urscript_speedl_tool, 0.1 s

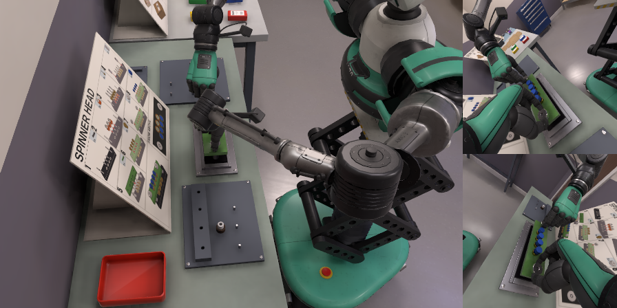R -47 732 859, 1 100 1, -10 1 -100, 9, tips 15 30 124, 16 64 126, 7 45 63, -10 42 56, -22 42 51. L -29 729 703, -3 100 -1, -1 -1 -100, 9, tips 16 -30 124, 16 -64 125, 7 -45 63, -10 -41 57, -21 -41 51. Base. Camera 808, 1 74 67, 100 -2 0

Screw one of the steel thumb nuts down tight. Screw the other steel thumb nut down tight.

speedl(in_tool([0.000, 0.000, 0.000, -0.03, -0.01, 1.37]), a=5) # right
rq_move(255) # right
set_thumb([0.000, 0.000, 0.000]) # right
set_index([0.000, 0.000, 0.000]) # right
set_middle([0.000, 0.000, 0.000]) # right
set_ring([0.000, 0.000, 0.000]) # right
set_little([0.000, 0.000, 0.000]) # right
speedl(in_tool([0.000, 0.000, 0.000, 0.01, -0.05, 2.07]), a=5) # left
rq_move(255) # left
set_thumb([0.000, 0.000, 0.000]) # left
set_index([0.000, 0.000, 0.000]) # left
set_middle([0.000, 0.000, 0.000]) # left
set_ring([0.000, 0.000, 0.000]) # left
set_little([0.000, 0.000, 0.000]) # left
set_base([0.000, 0.000, 0.00])
